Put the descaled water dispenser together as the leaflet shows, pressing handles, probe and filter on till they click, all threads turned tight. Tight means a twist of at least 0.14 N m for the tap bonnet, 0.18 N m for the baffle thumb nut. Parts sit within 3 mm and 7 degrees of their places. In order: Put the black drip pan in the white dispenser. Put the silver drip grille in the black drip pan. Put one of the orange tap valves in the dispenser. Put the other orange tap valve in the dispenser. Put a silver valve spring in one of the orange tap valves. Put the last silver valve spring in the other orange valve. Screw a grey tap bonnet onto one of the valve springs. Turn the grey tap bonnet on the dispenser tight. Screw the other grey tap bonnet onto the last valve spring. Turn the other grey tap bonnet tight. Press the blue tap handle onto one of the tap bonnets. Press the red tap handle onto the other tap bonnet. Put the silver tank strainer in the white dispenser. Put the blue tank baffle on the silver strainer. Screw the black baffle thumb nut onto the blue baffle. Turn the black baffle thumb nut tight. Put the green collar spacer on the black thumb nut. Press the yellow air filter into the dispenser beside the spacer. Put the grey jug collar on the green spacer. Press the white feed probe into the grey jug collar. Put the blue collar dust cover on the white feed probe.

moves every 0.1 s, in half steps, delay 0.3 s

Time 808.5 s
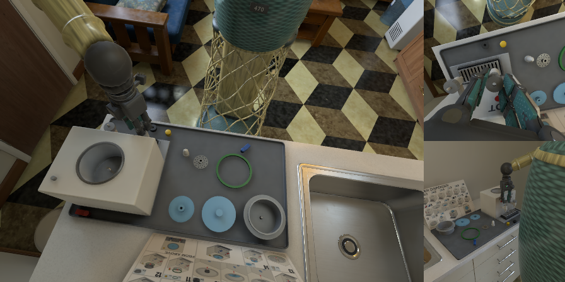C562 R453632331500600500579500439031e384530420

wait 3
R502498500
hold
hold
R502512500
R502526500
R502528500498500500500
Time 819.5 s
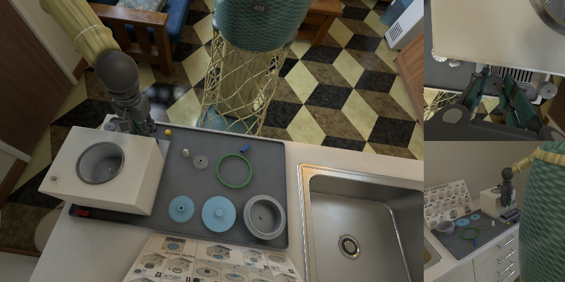C562 R454640331499600495410501544031e389521415

R502500500498602496500
R502500500498602496500
R504500500498600494500e522462489
R504500500496600494500e549426477
R504500502496580496507e545434481
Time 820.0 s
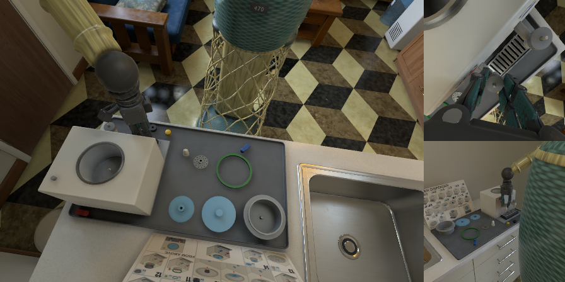C562 R454640331499600496486504599031e391518414

R504500500498540498500
R500498500
R496500502500502500500
R498500502498480502500
R504498500498436506500
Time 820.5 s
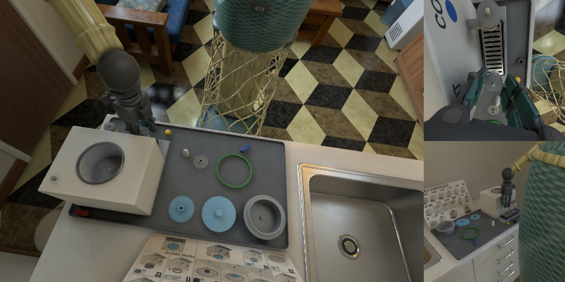C562 R454640331499600494549506587038e398507411

R504498500498406508500
R500500500498398506500
R498500500500398506500
R498498500500396508500
R502498498500396508500
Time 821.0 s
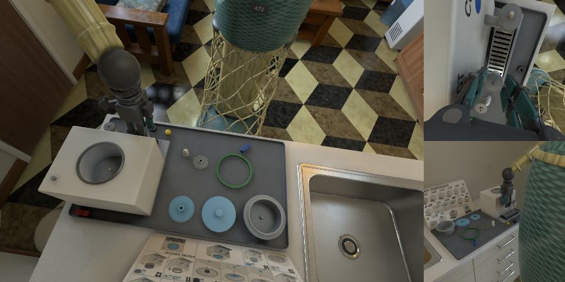C562 R454640331499600492501508600038e396510412

R504500500500398508500
R502500500500398508500
R500500500502398508500
R500500500502398508500
R502498500500398506500
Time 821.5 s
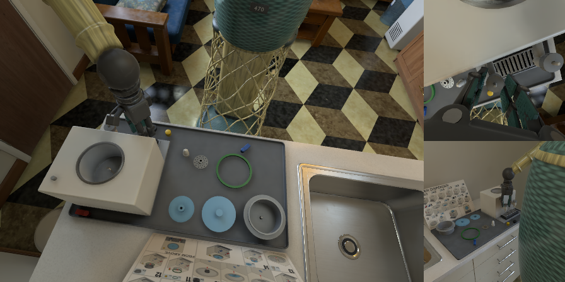C562 R454640331499600492418504556038e393513414

R502498500500398506500
R500500500500398508500
R500500500500398508500e490516504
R502500500500398508500
R502500500500398508500
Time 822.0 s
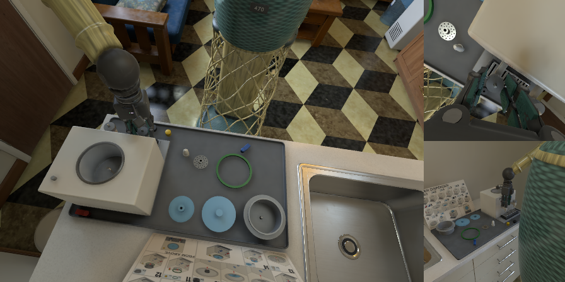C562 R454640331499600492407496464038e392516415

R500500500502398508500
R500498500502398508500
R502498500500398508500
R502500500500398506500
R502500500502398508500
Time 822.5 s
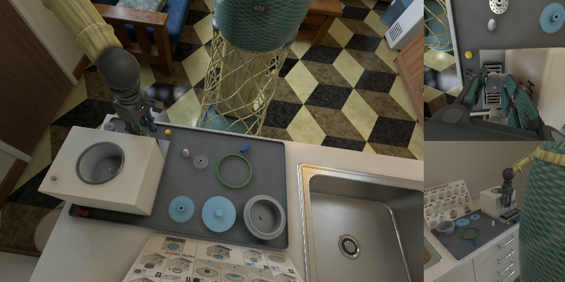C562 R454640331499600492477492403038e390519415

R500500500500398508500
R502500500500398508500e492512506
R502500502502398508500
R500498502502398508500
R500498498500398506500
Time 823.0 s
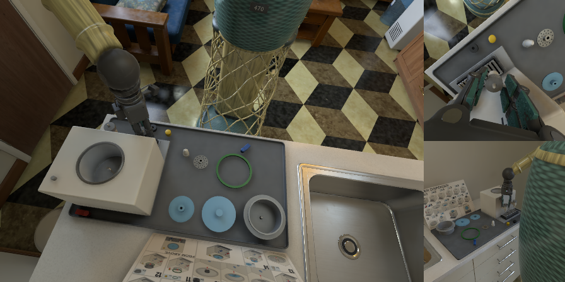C562 R454640331499600492567494426038e389521416

R502500500500400506500
R502500500502400508500
R502500500504408506500
R502500500504444504500
R500500500500480502500
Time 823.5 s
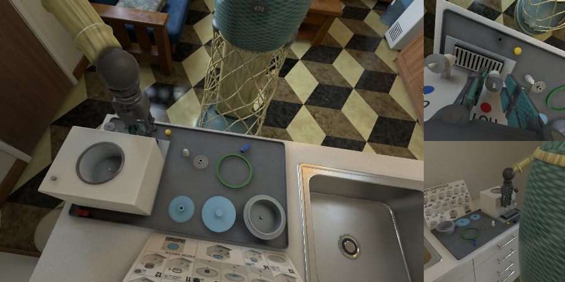C562 R454640331499600492599502512038e388522417

hold
hold
R502498500500500500490
R502500500
hold
